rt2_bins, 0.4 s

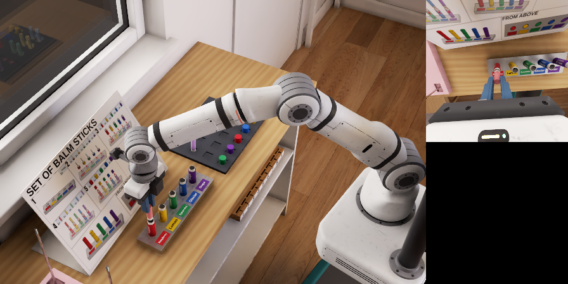R 517 477 945, -1 0 -100, 16 -99 0, 14. Camera -202 1101 2148, 44 -54 -72, -78 -63 0

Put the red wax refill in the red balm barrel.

0 128 128 108 128 128 128 234
